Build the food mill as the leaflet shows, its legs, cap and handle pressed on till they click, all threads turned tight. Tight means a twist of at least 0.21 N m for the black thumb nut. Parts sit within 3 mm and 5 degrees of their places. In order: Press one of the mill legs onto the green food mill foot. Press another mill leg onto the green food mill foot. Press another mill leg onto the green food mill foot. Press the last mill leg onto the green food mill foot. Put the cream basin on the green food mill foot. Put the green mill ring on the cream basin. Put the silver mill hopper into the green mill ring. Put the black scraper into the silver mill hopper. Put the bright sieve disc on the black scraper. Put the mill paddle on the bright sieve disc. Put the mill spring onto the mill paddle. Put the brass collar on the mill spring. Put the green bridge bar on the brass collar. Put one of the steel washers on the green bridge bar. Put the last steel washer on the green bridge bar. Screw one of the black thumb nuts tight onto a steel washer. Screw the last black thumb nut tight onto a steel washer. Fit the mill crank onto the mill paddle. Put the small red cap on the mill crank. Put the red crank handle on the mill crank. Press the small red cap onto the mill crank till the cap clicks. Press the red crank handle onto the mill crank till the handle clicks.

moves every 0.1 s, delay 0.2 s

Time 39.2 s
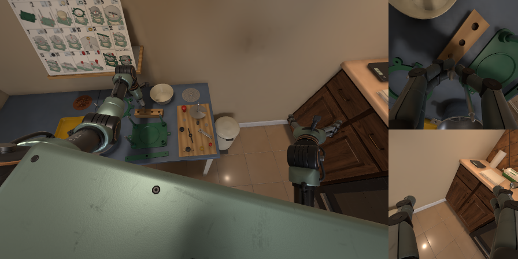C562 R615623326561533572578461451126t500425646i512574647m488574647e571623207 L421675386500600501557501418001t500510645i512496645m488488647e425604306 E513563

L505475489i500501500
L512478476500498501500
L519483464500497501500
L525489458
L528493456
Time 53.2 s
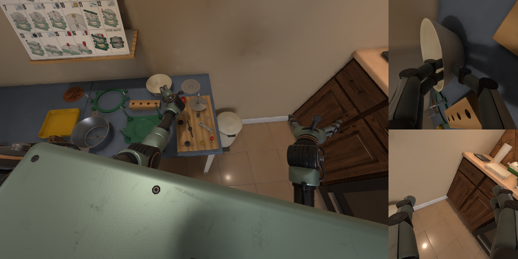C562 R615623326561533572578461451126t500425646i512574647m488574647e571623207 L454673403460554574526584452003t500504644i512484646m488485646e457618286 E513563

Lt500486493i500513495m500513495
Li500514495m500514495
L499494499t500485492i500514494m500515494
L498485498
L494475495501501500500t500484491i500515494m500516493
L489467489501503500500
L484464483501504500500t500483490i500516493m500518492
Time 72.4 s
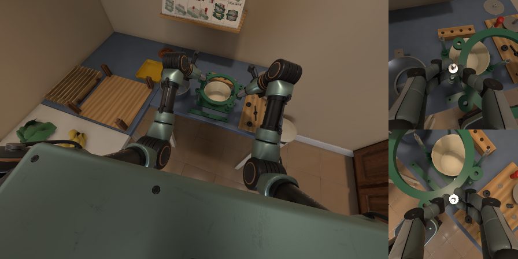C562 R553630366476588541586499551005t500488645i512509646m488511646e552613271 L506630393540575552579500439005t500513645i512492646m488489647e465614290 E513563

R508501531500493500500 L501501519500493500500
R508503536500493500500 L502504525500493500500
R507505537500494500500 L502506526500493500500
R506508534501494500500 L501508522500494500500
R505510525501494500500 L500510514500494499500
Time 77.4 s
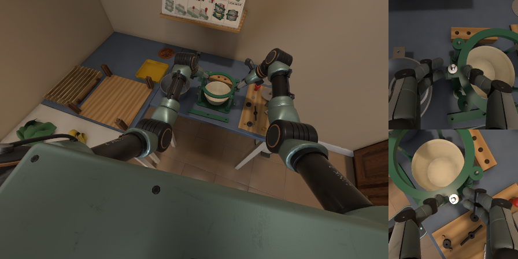C562 R558644391467589532576504565032t500475645i512524647m488524646e565592293 L507644409529579555589499454032t500525645i512476647m488476647e467606301 E513563

hold
R503489494 L496490492
R507479491 L492480485
R510473488501499500500 L490474481502500500500
R511473485501498499500 L486474481505499499500
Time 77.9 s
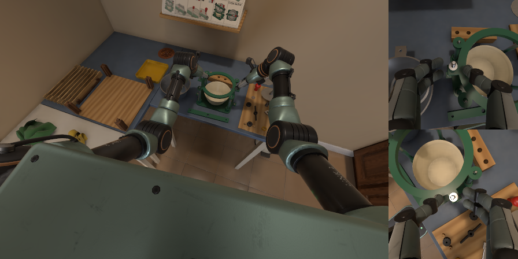C562 R560639389467589532576504565032t500475645i512524647m488524646e566593291 L506640406529579555589499454032t500525645i512476647m488476647e466608298 E513563

R515483480504494495500 L475480480510497499500
R518494474507490491500 L463485479515494499500
R521506467510490489500 L455491477516492501500
R524512463511491490500 L452496475514490504500
R521510468509494494500 L452499475512489506500
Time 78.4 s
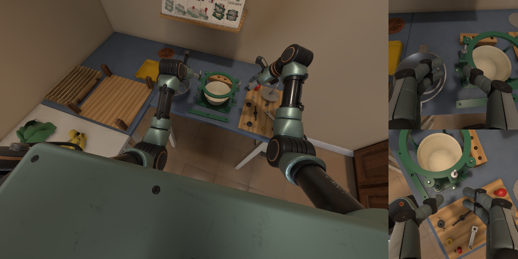C562 R569633378474589538567488574032t500475645i512524647m488524646e568605280 L490630396524566571592507462032t500525645i512476647m488476647e460620281 E513563

R516505476507496497500 L451501475510489507500
R508501489504498499500 L451501476509489508500
L450501476508489508500
L452499475508489508500
R498499499 L452496473509489509500
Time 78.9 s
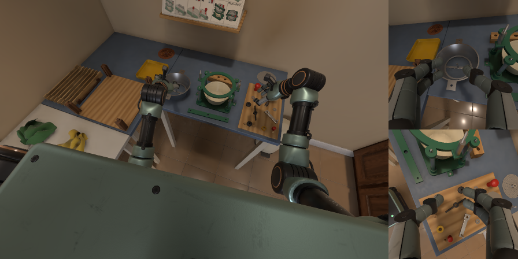C562 R576636368476585546560476576032t500475645i512524647m488524646e573614269 L463630383501552585595525484032t500525645i512476647m488476647e446626260 E513563

L453492472509489508500
L456488474509490507500
L465487480508492505500
L476488486507495503500
L488493492
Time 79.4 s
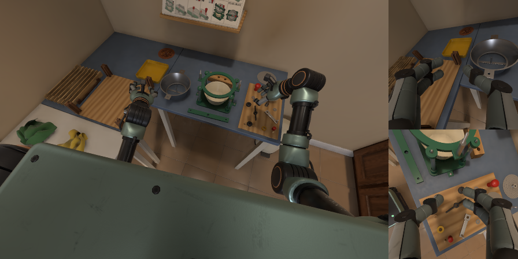C562 R576636368476586546560476576032t500475645i512524647m488524646e573614269 L439625370479537591592538506032t500525645i512476647m488476647e428624244 E513563

L497498497
L500499499500499500500
hold
hold
B499500506
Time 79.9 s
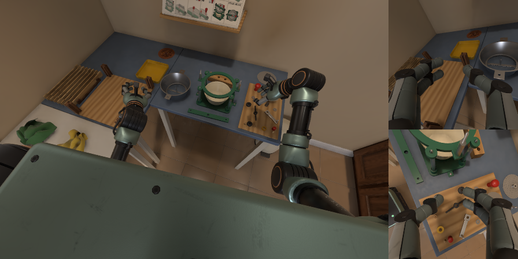C562 R576636368476586546560476576032t500475645i512524647m488524646e573614269 L435623368477534591592539509032t500525645i512476647m488476647e424623242 E513563

B498501517
B497502529
B496503541
B495504551
B494504559
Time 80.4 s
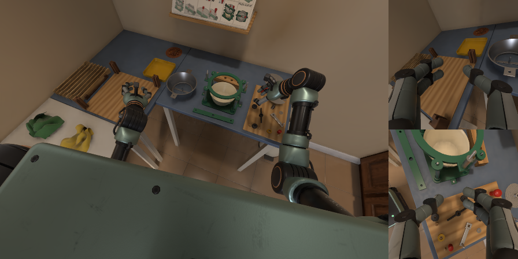C562 R576636368476586546560476576032t500475645i512524647m488524646e573614268 L435623368477534591592539509032t500525645i512476647m488476647e424623242 E513563

B493504566
B492505572
B492505574
B492505577
B492505575
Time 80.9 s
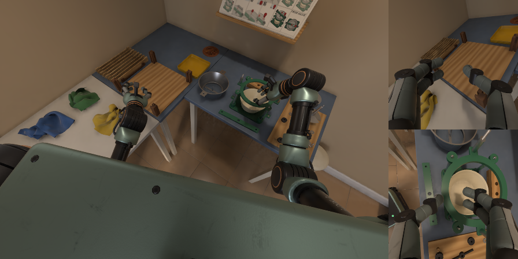C562 R576636368476586546560476576032t500475645i512524647m488524646e573614268 L435623368477534591592539509032t500525645i512476647m488476647e424623241 E513563

B492505574
B493504569
B494504563
B495504554
B495503544
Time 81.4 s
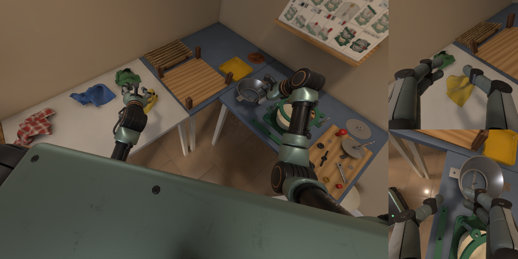C562 R576636368476586546560476576032t500475645i512524647m488524646e573614269 L436623368477534591592538509032t500525645i512476647m488476647e424623242 E513563

B496502533
B498501521
B499501509
hold
hold
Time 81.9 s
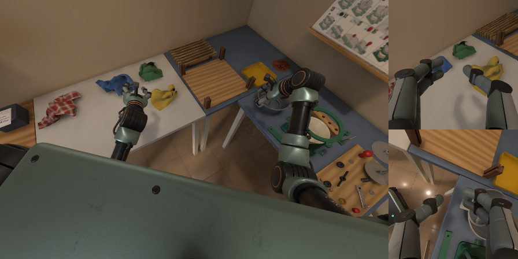C562 R576636368476586546560476576032t500475645i512524647m488524646e573614269 L436623368477534591592538509032t500525645i512476647m488476647e424623242 E513563

hold
hold
E499500
E486495
E459485
E426472
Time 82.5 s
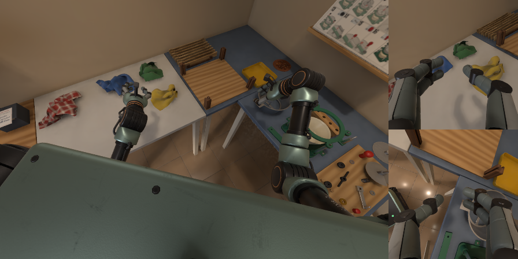C562 R575636369476586546559476577032t500475645i512524647m488524646e573614270 L434623367476534591592539510032t500525645i512476647m488476647e424623241 E512563

E394460
E371452
E360448
E360448
E375454
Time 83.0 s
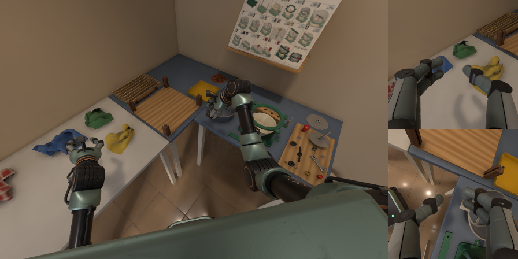C550 R495639385455586526511476596032t500475645i512524647m488524646e545617299 L376626310432534565573539556032t500525645i512476647m488476647e433626197 E481551

E403464
E439477
hold
hold
hold
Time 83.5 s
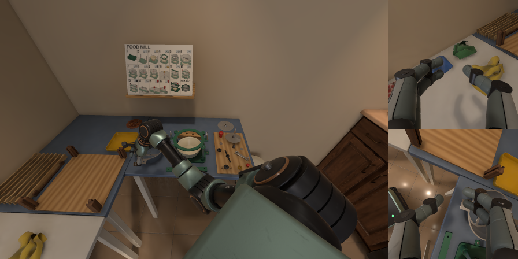C540 R423643362448586502464476590032t500475645i512524647m488524646e508620310 L354630239409534525537539584032t500525645i512476647m488476647e458629167 E452540

hold
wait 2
R506502507503497502500t500497500i500503500m500502500
R512506515507494505500t500496500i500504500m500504500
R520510523513491508500
R527512528518490509500
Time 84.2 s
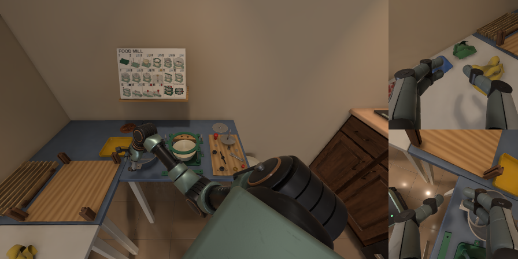C539 R423644363447584502460472588034t500474645i512525647m488525646e512621312 L354630238409534524536539585032t500525645i512476647m488476647e459630167 E452540

R533514532522489510500m500501500
R535516533526488511500
R534519533528490511500
R530522530529492510500
R522524524527496507500
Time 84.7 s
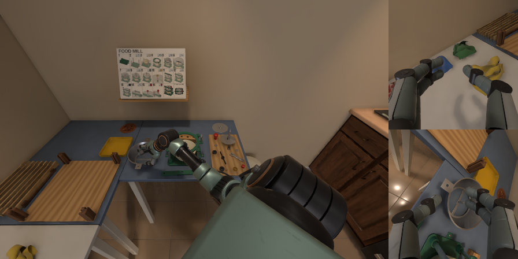C539 R437651380431569520453436560040t500471645i512528647m488528646e538624314 L354630237409534524536539585032t500525645i512476647m488476647e459630166 E452540

R513523517523500504500
R505518510517502502500
R500512505511502501500
R500506501506501500500
hold
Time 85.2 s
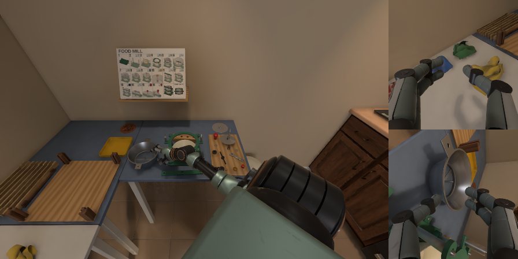C539 R446663391424550542458413527040t500471645i512528647m488528646e545626309 L354630238409534524536539585032t500525645i512476647m488476647e459630167 E452540

hold
hold
hold
hold
R499499499
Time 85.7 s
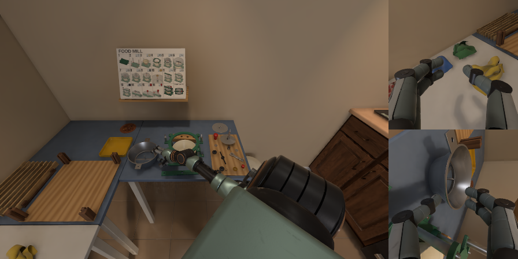C539 R446664391424549544458413524040t500471645i512528647m488528646e545626308 L354630238409534524536539585032t500525645i512476647m488476647e459630167 E452540

R499499499
hold
hold
R496506502
R493513505
R491517506
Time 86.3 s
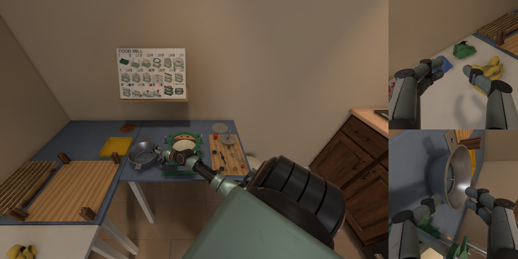C539 R445664391424549544458413524040t500471645i512528647m488528646e543626308 L354630238409534524536539585032t500525645i512476647m488476647e459630167 E452540

R491517505
R493515504
R495512502t500504500i500496500m500496500
R496509502t500505500i500495500m500495500
R498507501t500505500i500495500
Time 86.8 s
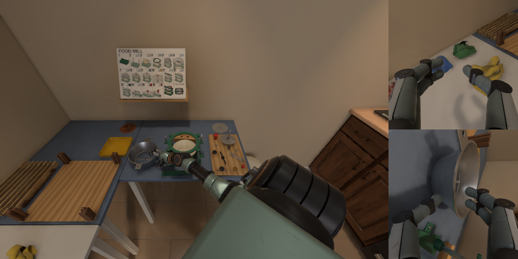C539 R440673394424549544458413524040t500471645i512528647m488528646e535626310 L354630238409534524536539585032t500525645i512476647m488476647e459630166 E452540

Rt500505500i500495500m500495500
R500500499t500505500i500495500m500495500
Rt500505500i500495500m500495500
Rt500505500i500495500m500495500
Rt500505500i500495500m500495500
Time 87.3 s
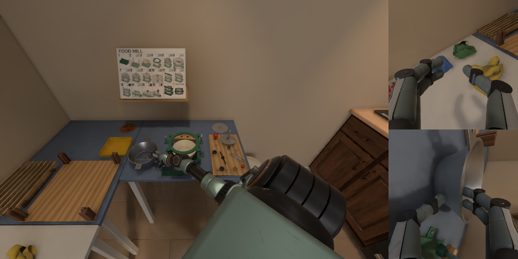C539 R439676395424549544458413524025t500479645i512521647m488521646e533626310 L354630237409534524536539585032t500525645i512476647m488476647e459630166 E452540

Rt500505500i500495500m500495500
Rt500505500i500495500m500495500
Rt500505500i500495500m500495500
Rt500505500i500495500m500495500
Rt500505500i500495500m500495500
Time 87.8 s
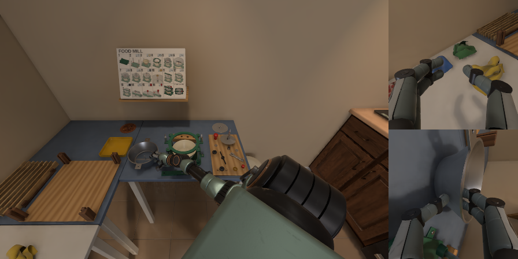C539 R439676395424549544458413524011t500486645i512514647m488514647e533626310 L354630237409534524536539585032t500525645i512476647m488476647e459630166 E452540

Rt500499500i500495500m500495500
Rt500506497i500496498m500496498
R500497500t500518491i500487494m500487494
R500489500t500529483i500479489m500479489
R500478500500501500500t500531481i500476487m500477487
R499468501500503500500i500475486m500476486
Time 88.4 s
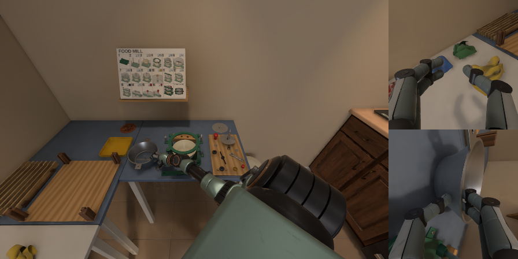C539 R439676395425549544457413525002t500490645i512509646m488509646e533626310 L354630237409534524536539585032t500525645i512476647m488476647e459630166 E452540

R496459502500506501500t500528482
R496454502501508501500t500527483m500474485
R496454502501509501500
R498453503500510501500
R501454503500512501500
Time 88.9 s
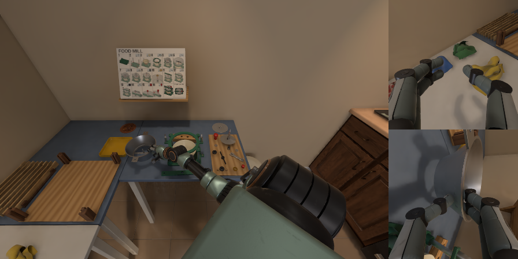C539 R438657396430550550459414529000t500493643i512508646m488510647e535626310 L354630237409534524536539585032t500525645i512476647m488476647e459630166 E452540

R505454502501516501500
R508456501501518501500
R510462500501519501500
R513467500501520501500
R516473500501521501500
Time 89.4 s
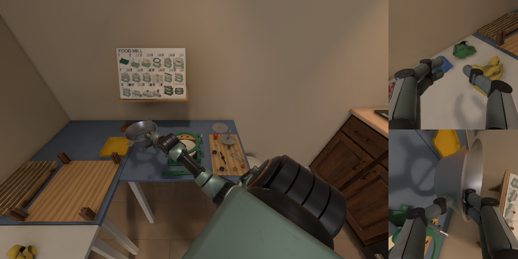C539 R441634398446551567468414540000t500493643i512508646m488510647e529626308 L354630237409534524536539585032t500525645i512476647m488476647e459630166 E452540

R517477499501521501500
R518482498501520501500t500526484
R518485497501520500500
R519490497501521500500
R519494497501521500500
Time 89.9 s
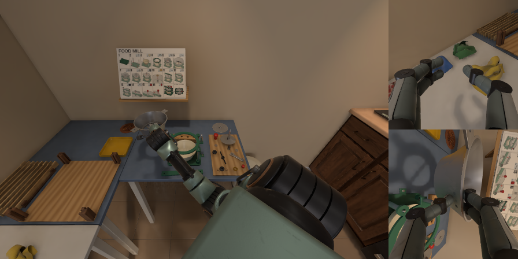C539 R450622399475550583486414549000t500493643i512508646m488510647e518627303 L354630237409534524536539585032t500525645i512476647m488476647e459630166 E452540

R520497497501520500500
R520500497501520499500
R521506496501520499500
R521509495502520500500
R520516495502520500500t500525485m500473484
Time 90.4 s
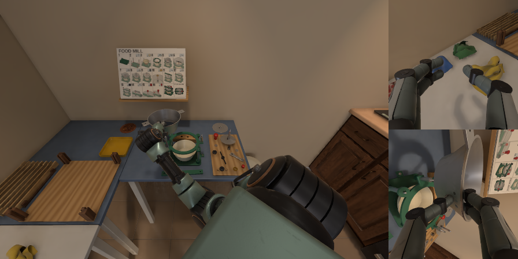C539 R462620398508551586505414550000t500493643i512508646m488510647e510625299 L354630237409534524536539585032t500525645i512476647m488476647e459630166 E452540

R519522494501520499500
R515531493501518499500
R510536493501515499500
R505533493501510499500
R503525494501506500500
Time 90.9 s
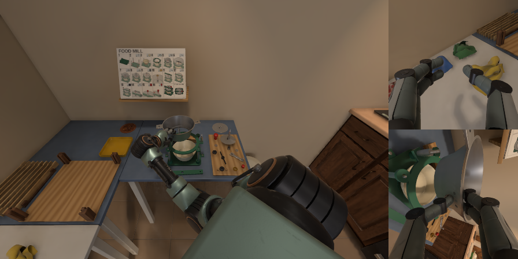C539 R472633395538550578522413545000t500493643i512508646m488510647e507625298 L354630237409534524536539585032t500525645i512476647m488476647e459630166 E452540

R502513496
hold
hold
R500498499501500499500
hold
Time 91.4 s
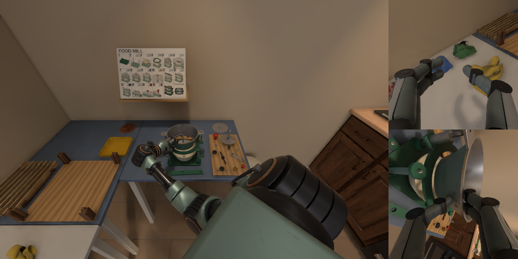C539 R473643393544550575525413543000t500493643i512508646m488510647e507625297 L354630237409534524536539585032t500525645i512476647m488476647e459630166 E452540

R501499500502501500500
R501500500503503500500t500524486i500475485m500473483
R501501501504504500500
R500501501504503501500
R501501501503502500500
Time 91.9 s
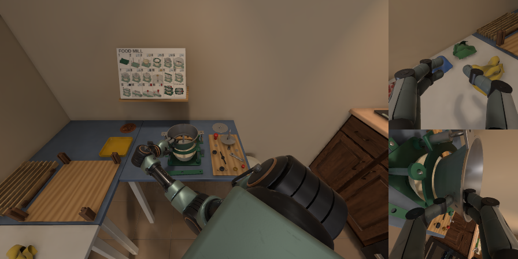C539 R473643394546548575526412540000t500493643i512508646m488510646e506624298 L354630237409534524536539585032t500525645i512476647m488476647e459630166 E452540

hold
hold
hold
hold
hold
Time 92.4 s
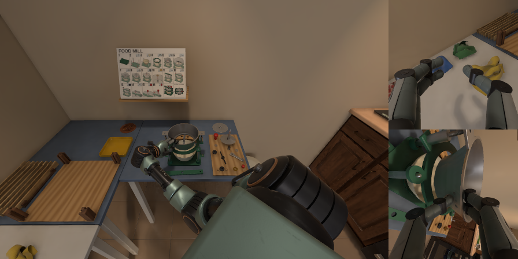C539 R473644394548546575528412537000t500493643i512508646m488509646e505624299 L354630237409534524536539585032t500525645i512476647m488476647e459630166 E452540

hold
R502499498
hold
R501498499
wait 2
R501500499501500501500t500524487m500472483
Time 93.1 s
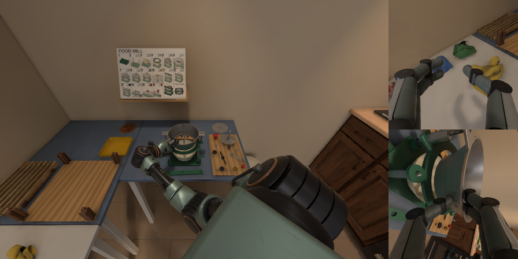C539 R473644394548547575528412538000t500493643i512508646m488509646e505624299 L354630237409534524536539585032t500525645i512476647m488476647e459630166 E452540

R500502499500499501500
R501503499
R501503500501500500500
R501503499
R500502499
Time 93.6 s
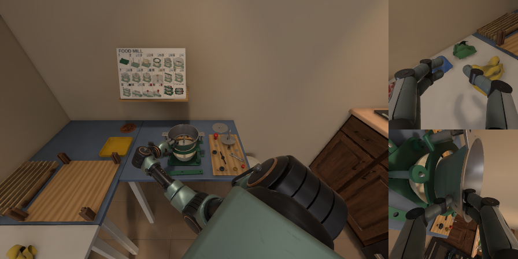C539 R473647394546548575529412538000t500492644i512508646m488509646e506624299 L354630237409534524536539585032t500525645i512476647m488476647e459630166 E452540

R500501499
R501499499
hold
hold
R501503499
R501508499
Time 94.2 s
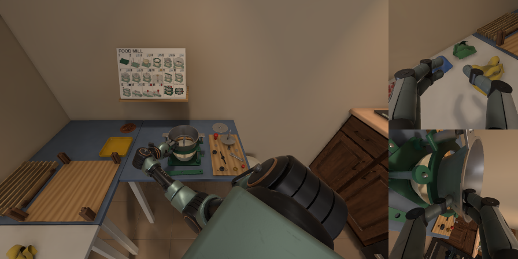C539 R473648394546548575529412538000t500492644i512508646m488509646e506624299 L354630237409534524536539585032t500525645i512476647m488476647e459630166 E452540

R501507499t500523487i500475484m500472482
R501504499500500500500t500518491i500480489m500478487
Rt500506498i500493497m500492497
Rt500499500i500501500m500501500
R500498499t500498500i500502500m500502500
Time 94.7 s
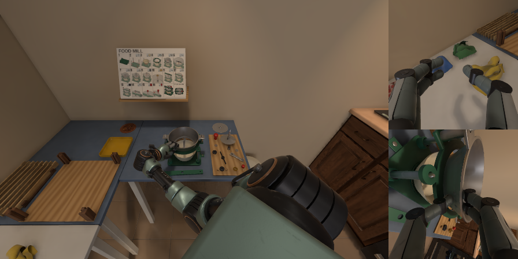C539 R473651394546548574529413539000t500492644i512508646m488509646e506624299 L354630237409534524536539585032t500525645i512476647m488476647e459630166 E452540

Rt500497500i500503500m500503500
Rt500496500i500503499m500503499
hold
hold
Ri500503500
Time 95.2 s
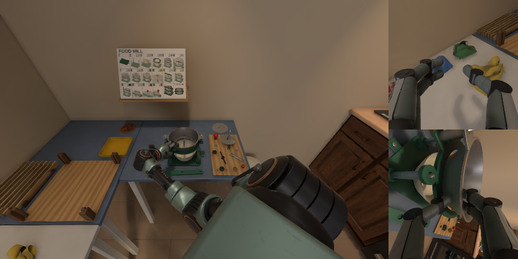C539 R473651395546548575529412538009t500487644i512512646m488514646e506624299 L354630237409534524536539585032t500525645i512476647m488476647e459630167 E452540

R501498499t500498501
R500491496t500498501m500501500
R498483494t500497501
R496478492
R496476492
R497479493
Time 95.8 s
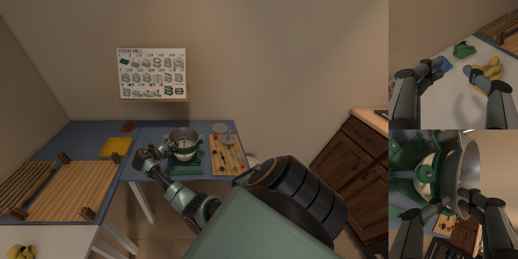C539 R472646393546548575529412538014t500485645i512515646m488515646e505624297 L354630237409534524536539585032t500525645i512476647m488476647e459630166 E452540

R498483494
R499490496
hold
R501499500
hold
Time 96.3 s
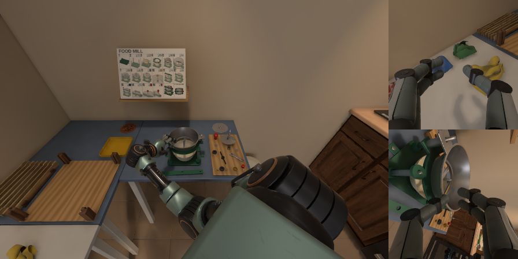C539 R470638390546548575529412538015t500484645i512515646m488515646e503623296 L354630238409534524536539585032t500525645i512476647m488476647e459630167 E452540

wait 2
Rt500497501i500503501m500503501
Rt500483505i500517505m500517505
Rt500462506i500533505m500537505
Rt500452502i500549501m500551501
Rt500458497i500541497m500541497
Rt500474494i500530494m500528494
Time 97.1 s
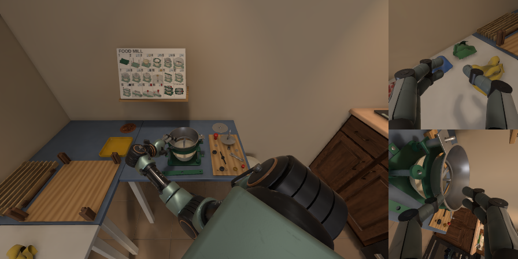C539 R470638390546548575529412538059t500461651i512536652m488538652e503623296 L354630238409534524536539585032t500525645i512476647m488476647e459630167 E452540

Rt500486495i500515496
hold
hold
R506502493497496501500t500508500i500491500m500492500
R512506486493491502500t500513500i500488500m500488500
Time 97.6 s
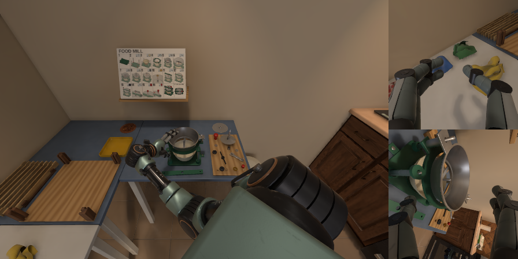C539 R470638390546548575529412538126t500425646i512574647m488573647e503623296 L354630237409534524536539585032t500525645i512476647m488476647e459630167 E452540

R519511479489486503500i500489500m500488500
R525515473485482503500t500509499i500490499m500489499
R531519471481478502500t500507500i500489500m500489500
R534521473479475500500t500506500i500489500m500488500
R535522480479474498500t500506500i500488500m500488500
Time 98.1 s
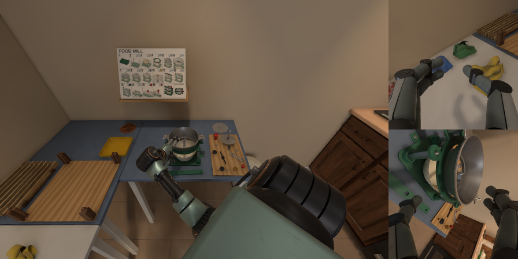C539 R479645380526564572520423561103t500439646i512559647m488558647e524631286 L354630238409534524536539585032t500525645i512476647m488476647e459630167 E452540

R535522487480474496500t500506500i500489498m500488497
R535522493481475494500t500507500i500489494m500488492
R534520500483475493500t500508500i500488488m500487486
R535519504485475492500t500509498i500488486m500489487
R538520510485473491500t500509494i500489489m500490491
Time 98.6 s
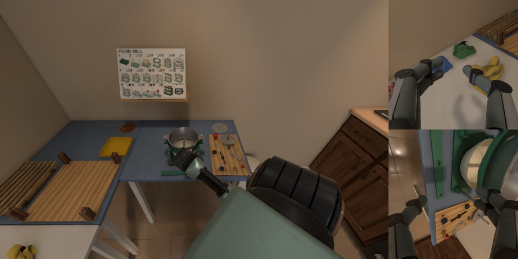C539 R496657371501586551479451584075t500448646i512541643m488539642e565623304 L353630238409534524536539585032t500525645i512476647m488476647e458630167 E452540

R540520516486471491500t500509491i500490494m500491496
R542519523488469491500t500510488i500497498m500497499
R542517528489467491500t500512489i500495500m500496500
R541514531490467492500t500510492i500497500
R536511530492469494500t500508496
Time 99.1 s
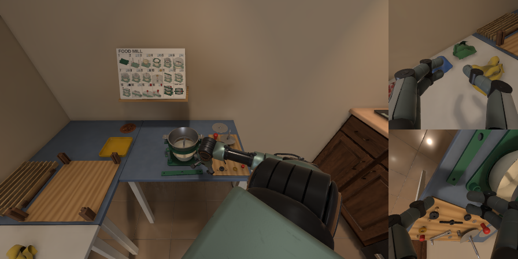C539 R517669379496596526429479567046t500464635i512527631m488526631e586594324 L353630238409534524536539585032t500525645i512476647m488476647e458630167 E452540

R533509529493470495500t500506499
R532508529494470496500t500495503i500498499m500498499
R532507530494470496500t500502500i500499500m500499500
R529505527494473496500
R525505524494475496500
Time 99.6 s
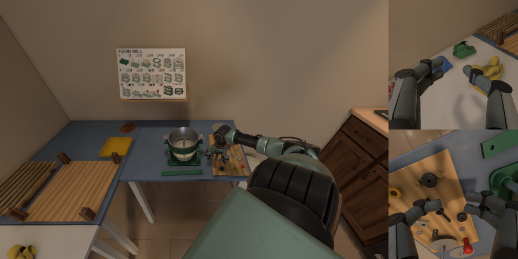C539 R536675395496599510402494518036t500471631i512524630m488524631e582592330 L353630238409534524536539585032t500525645i512476647m488476647e458630167 E452540

R519504519496479497500
R512502512498486498500
R508500506499492498500
hold
R501498499
